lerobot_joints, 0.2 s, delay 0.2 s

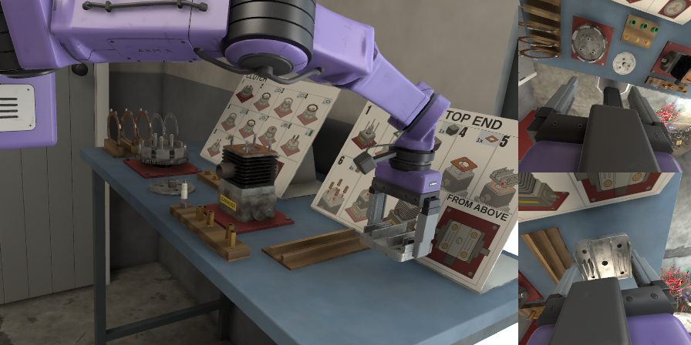R joints 103 54 55 68 -49 -83 35, 579 -451 71, 0 0 -100, -5 -100 0, 86. L joints 155 28 30 100 -12 -87 58, 488 202 304, 0 0 -100, 0 -100 0, 94. Torso joints 783. Base. Camera -61 -867 371, 61 75 -28, 79 -61 8
{"right_j1.pos": 103.0, "right_j2.pos": 54.2, "right_j3.pos": 54.7, "right_j4.pos": 67.8, "right_j5.pos": -49.0, "right_j6.pos": -83.2, "right_j7.pos": 35.0, "right_grip.pos": 91, "left_j1.pos": 155.2, "left_j2.pos": 27.6, "left_j3.pos": 30.4, "left_j4.pos": 100.1, "left_j5.pos": -11.5, "left_j6.pos": -87.0, "left_j7.pos": 58.4, "left_grip.pos": 100, "t1.pos": 782.6, "forward.pos": 0.0, "left.pos": 0.0, "turn_left.pos": 0.0}

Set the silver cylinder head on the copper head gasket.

{"right_j1.pos": 118.0, "right_j2.pos": 53.0, "right_j3.pos": 52.7, "right_j4.pos": 85.9, "right_j5.pos": -44.5, "right_j6.pos": -92.6, "right_j7.pos": 56.3, "right_grip.pos": 79, "left_j1.pos": 155.3, "left_j2.pos": 27.7, "left_j3.pos": 30.4, "left_j4.pos": 100.3, "left_j5.pos": -11.6, "left_j6.pos": -87.0, "left_j7.pos": 58.4, "left_grip.pos": 100, "t1.pos": 782.4, "forward.pos": -0.1, "left.pos": 0.0, "turn_left.pos": 0.0}
